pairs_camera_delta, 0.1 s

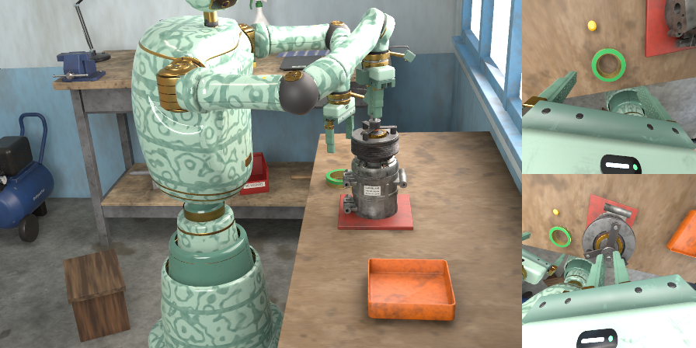R 284 -156 1592, 6 92 39, 34 35 -87, 16. L 230 -94 1847, 8 91 40, -54 37 -75, 110. Base. Camera 797, -7 -91 -40

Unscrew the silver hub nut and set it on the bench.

R: position x=+1 y=-4 z=-2 rotation rx=-1.3 ry=-20.1 rz=-8.8 grip=-8 | L: position x=+0 y=+0 z=+0 rotation rx=-0.1 ry=+0.0 rz=+0.0 | base forward=+0 left=+0 turn_left=+0.0
